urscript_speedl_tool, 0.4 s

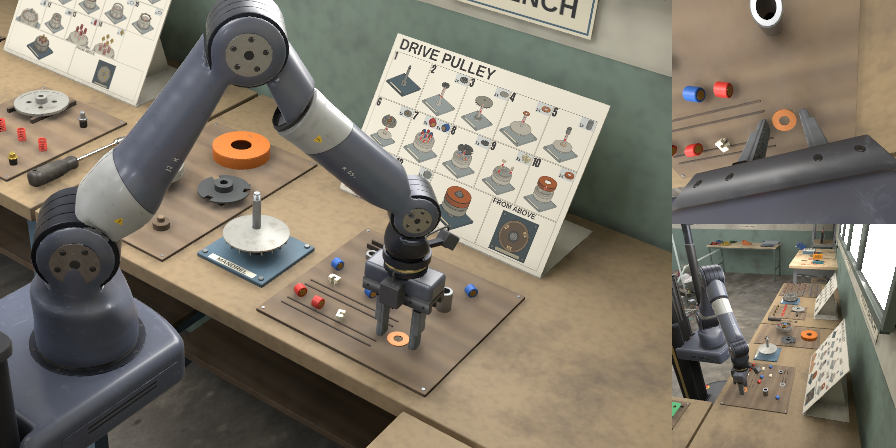R 141 988 1232, 0 100 0, 84 0 -54, 45. Base. Camera 1000, 3 54 84, 100 -5 0

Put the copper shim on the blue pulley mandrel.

speedl(in_tool([-0.001, 0.001, 0.000, 0.00, 0.00, 0.00]), a=5)
rq_move(193)
set_base([0.000, 0.000, 0.000])
